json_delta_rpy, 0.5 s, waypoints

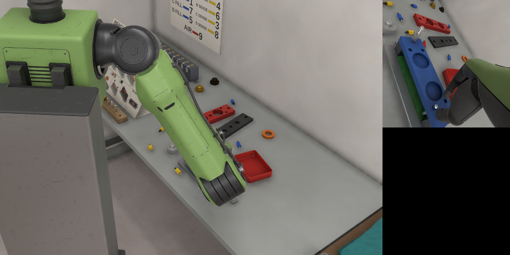R 325 -378 105, -3 -15 -99, 96 -29 1, 13, tips 15 26 125, 15 64 126, 6 43 72, -10 40 65. Base. Camera -758 -309 1085, 80 2 -60, 4 -100 2

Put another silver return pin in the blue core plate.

{"arm": {"position": {"x": 69.2, "y": 60.2, "z": 61.7}, "rotation": {"roll": 1.5, "pitch": -1.9, "yaw": -0.7}, "grip": 0.11, "thumb": {"thumb_x": 0.0, "thumb_y": 2.9, "thumb_z": 0.0}, "index": {"index_x": -0.2, "index_y": 0.2, "index_z": 0.0}, "middle": {"middle_x": 0.0, "middle_y": 0.4, "middle_z": 1.3}, "ring": {"ring_x": 0.0, "ring_y": 0.0, "ring_z": 0.3}}, "base": {"forward": -0.1, "left": 0.0, "turn_left": 0.0}}
